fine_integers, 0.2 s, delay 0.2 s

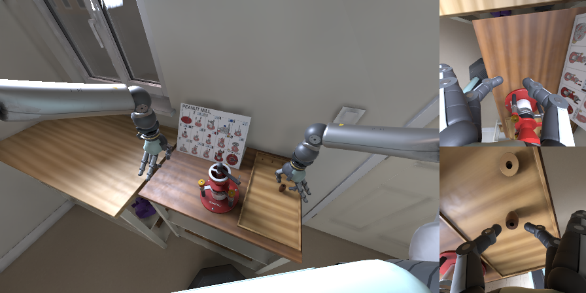R 458 -370 74, 1 1 -100, -76 -65 -1, 40, tips 0 -29 145, 23 99 132, 0 28 147, -23 101 131. L 582 187 185, 0 0 -100, 79 -62 0, 34, tips 0 27 145, 23 -101 131, 0 -25 147, -23 -101 130. Base. Camera 136 -12 699, 70 -9 -71, -13 -99 0
45774,-36952,7377,-28424,13058,-65,3978,0,-2944,14494,2303,9950,13193,0,2805,14653,-2303,10112,13057,58203,18661,18502,28242,13716,40,3393,0,2679,14473,2303,-10059,13101,0,-2483,14652,-2303,-10141,13032,0,0,0

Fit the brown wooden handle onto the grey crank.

45838,-36968,4875,-28530,12990,-93,4008,0,-2968,14493,2303,10325,12832,0,2760,14649,-2303,10329,12843,58244,18653,18481,28236,13713,30,3357,0,2669,14502,2303,-10303,12869,0,-2495,14646,-2303,-10305,12951,-7,-12,-3
